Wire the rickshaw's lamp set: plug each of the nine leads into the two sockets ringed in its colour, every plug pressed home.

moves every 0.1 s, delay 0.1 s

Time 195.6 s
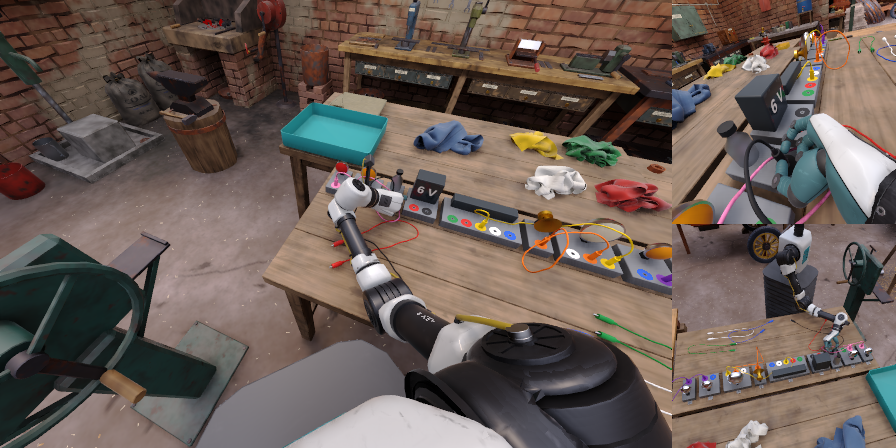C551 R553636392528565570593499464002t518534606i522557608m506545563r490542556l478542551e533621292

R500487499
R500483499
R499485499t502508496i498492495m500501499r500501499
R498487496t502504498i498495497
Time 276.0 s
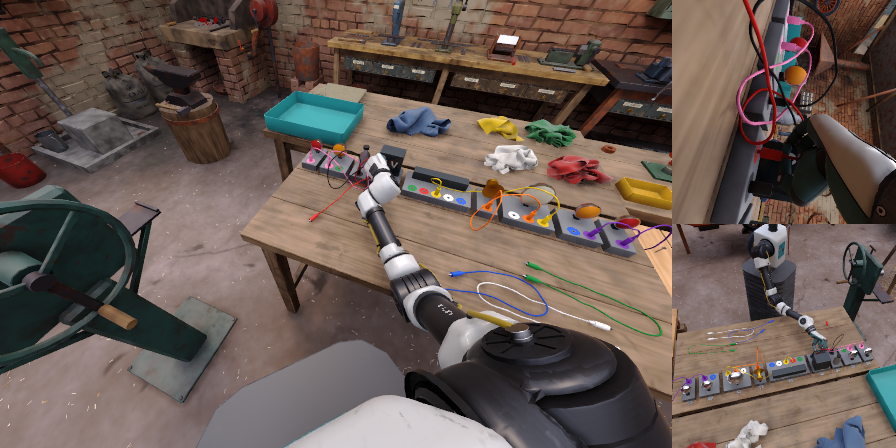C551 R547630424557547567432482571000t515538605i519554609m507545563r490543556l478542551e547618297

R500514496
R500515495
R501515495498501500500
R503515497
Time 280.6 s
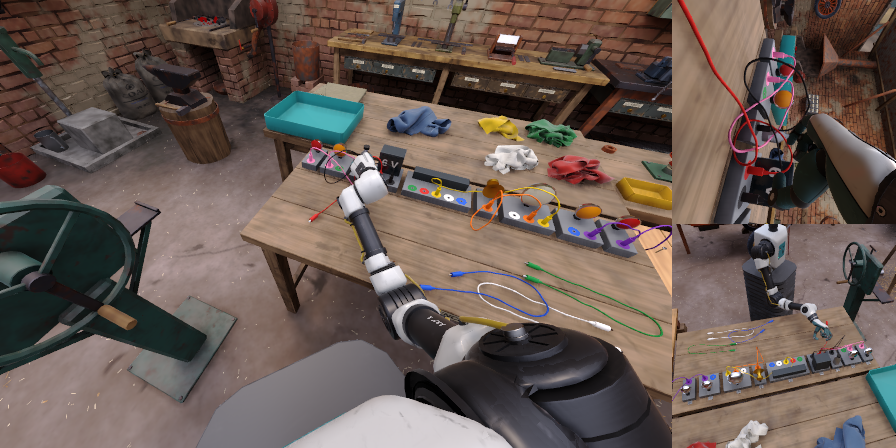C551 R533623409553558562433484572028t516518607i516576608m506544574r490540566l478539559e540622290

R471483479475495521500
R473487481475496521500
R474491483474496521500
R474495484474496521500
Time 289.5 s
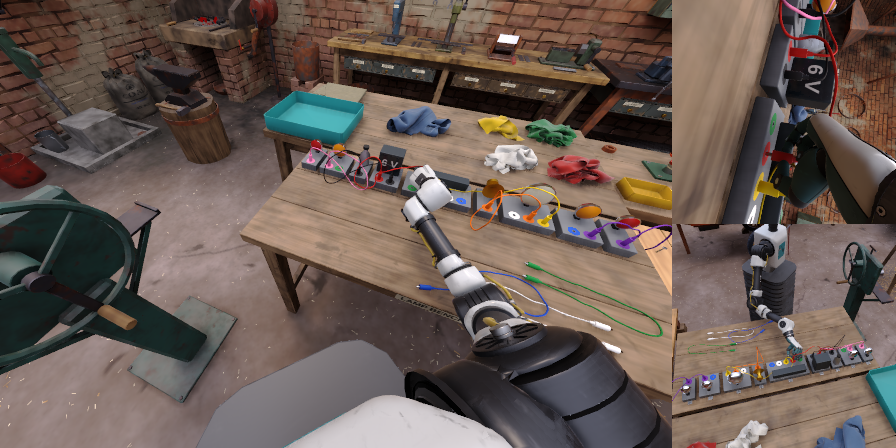C551 R587634407567556548445494583002t516534606i519557608m507546562r489544556l478542551e579614286

R501504498t502508496i501490495
Rt503509496i502489495
R500503498t503511495i502488494
R500502498t504512494i503487493
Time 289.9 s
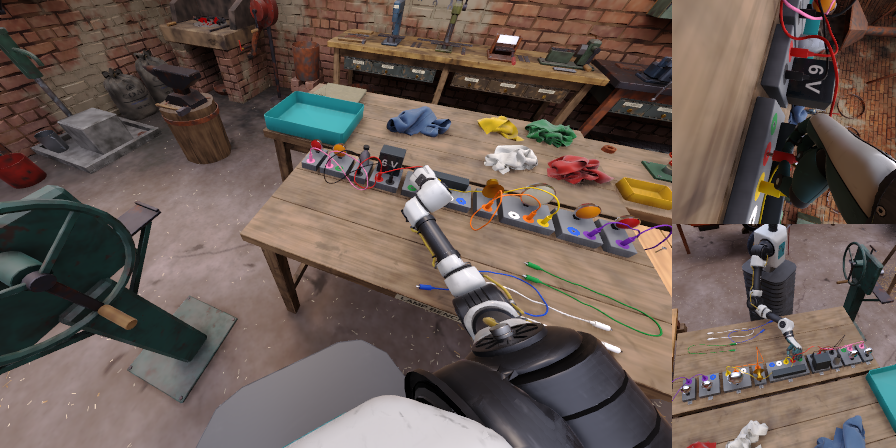C551 R587634407567556549445494583002t515534606i519557608m507546563r489544556l478542551e579614286

R500498498
R500494498
R499491499
R499490499t502511495i502489494
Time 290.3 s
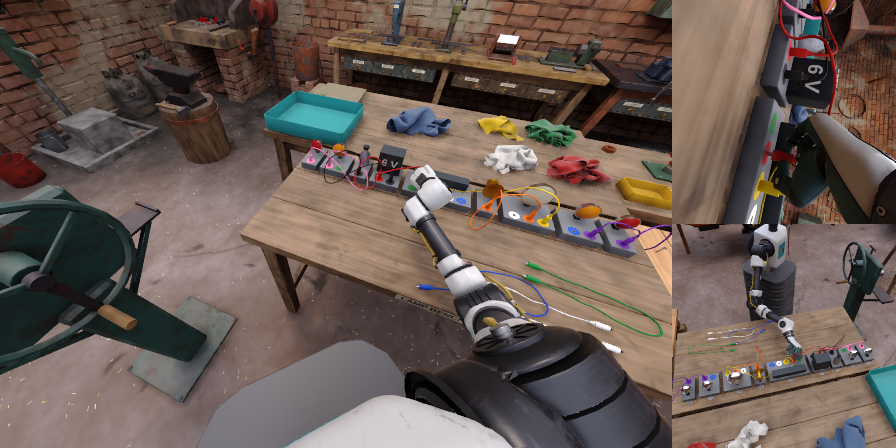C551 R588634407567557548445495583002t517534606i518557608m507546563r489544556l478542551e579614286

R499492499t501507497i501492496m500500499
Rt501506498i501493497
hold
hold
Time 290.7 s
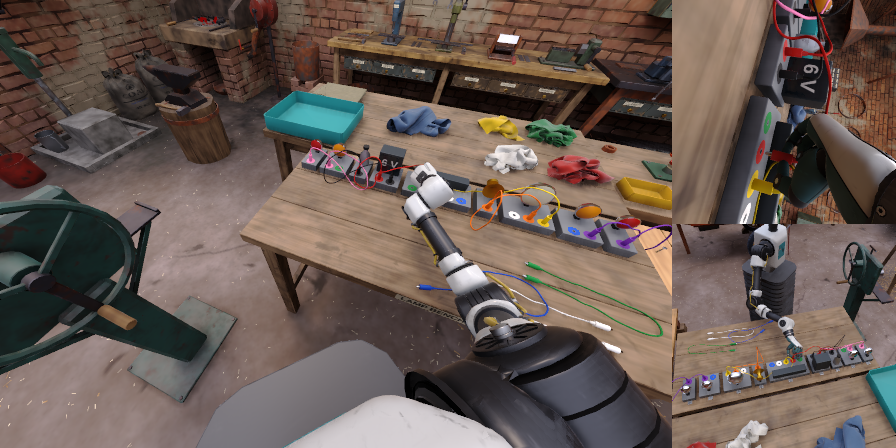C551 R587631407567557548445495583003t517534607i518557608m507546562r489544556l478542551e580613286

R499499498497500500500
R498500497494500499500
R498500498495500499500
R499502499
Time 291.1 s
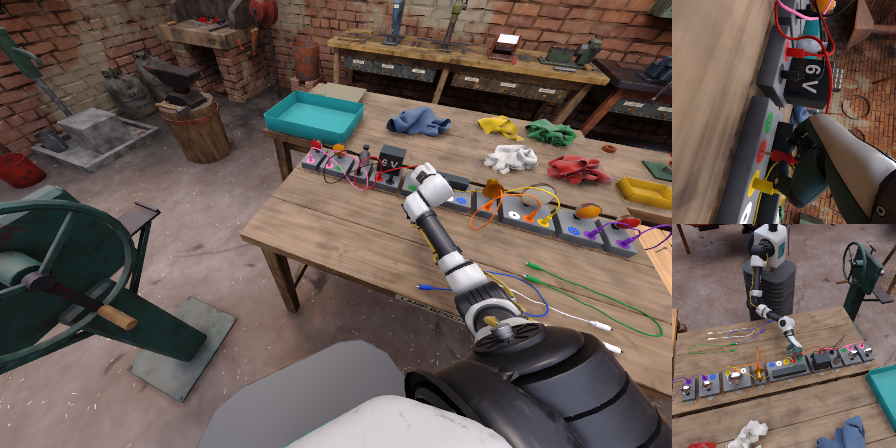C551 R587632406567558545445499583003t517533607i518557608m507546562r489544556l478542551e579613288

R500503499
R500503499
R500504498
R500504498
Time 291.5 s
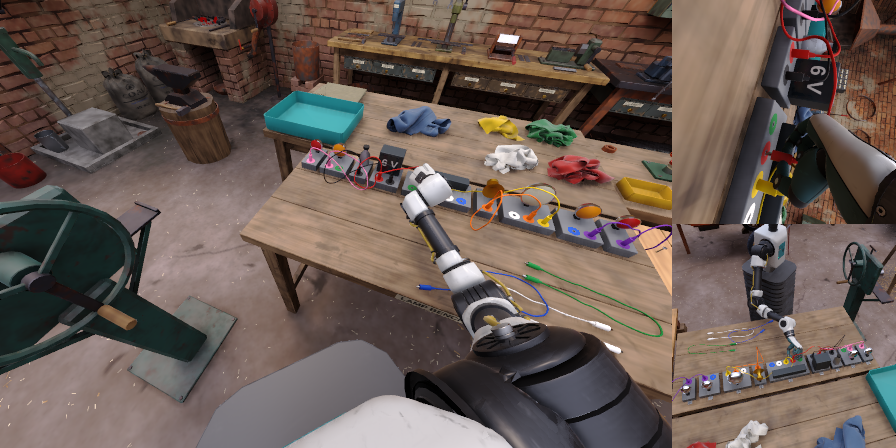C551 R587634407567559545445500583003t516534607i518557608m507546562r489544556l478542551e578614288

R500504498t502507496m500500501
Rt503509496i502491495
Rt503510495i502490494
Rt503511495i502489494
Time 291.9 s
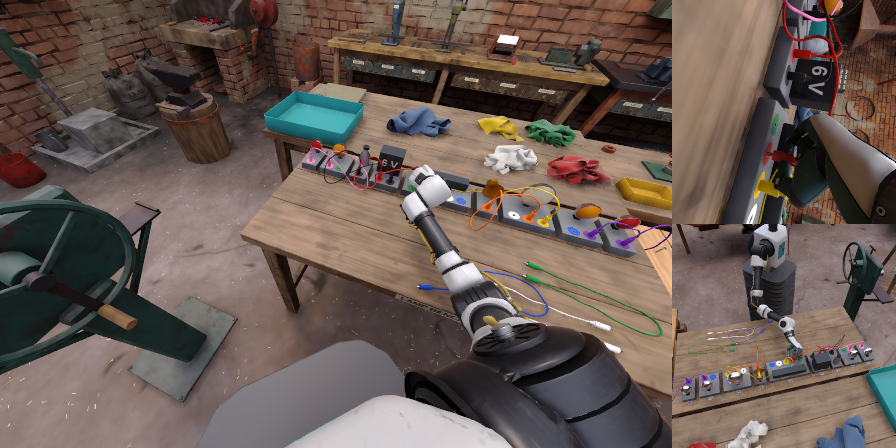C551 R587634407567559545445500583002t516534606i518557608m507546563r489544556l478542551e578614288

R501502498t503513494i502487493
R500498498i503487493
R499493498t503513494
R499489499
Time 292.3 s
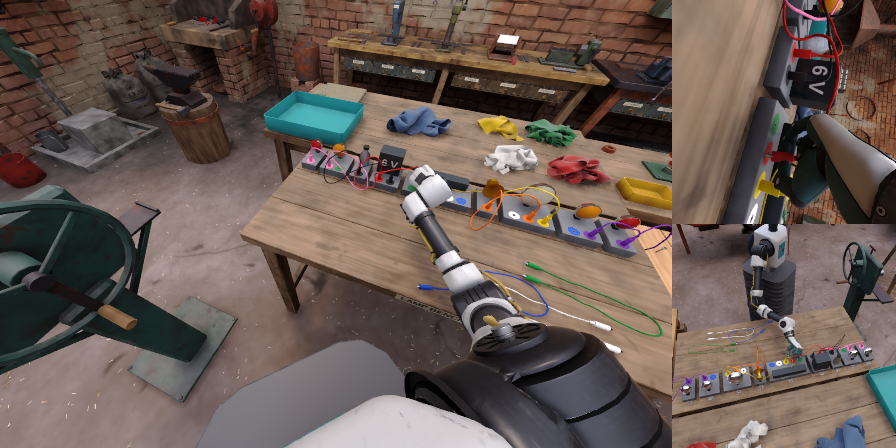C551 R587634407567559545445500583001t515534606i522556608m507546563r489544556l478542551e578614288

R499489499t503509496i502491495
R499493498t502506497i501493497m500500499
hold
hold
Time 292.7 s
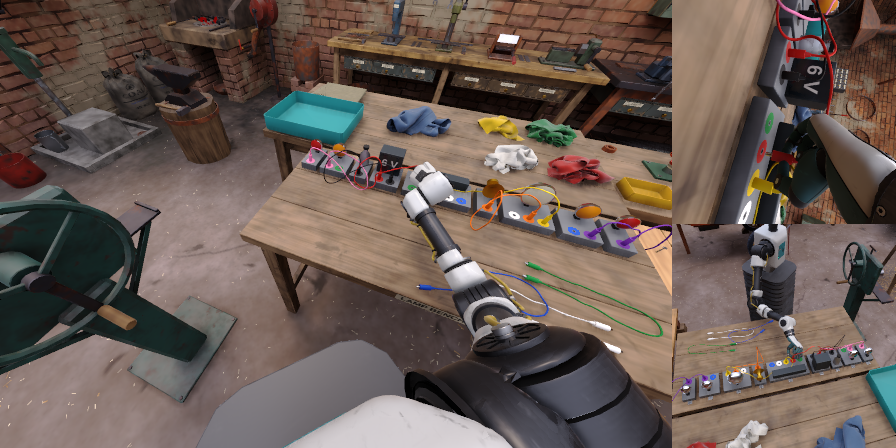C551 R587631406567559545445500583002t516534607i518557608m507546563r489544556l478542551e579613288

hold
R501499502
R501500504
R501501503501500501500
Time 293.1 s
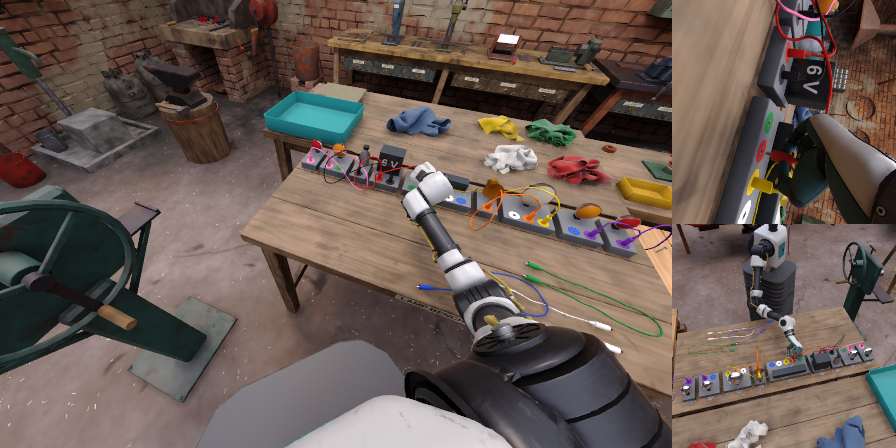C551 R587632407568559545445500583003t516534607i518557609m507546562r489544556l478542551e578613289

R500502500
R500503499
R499504499
R500504499
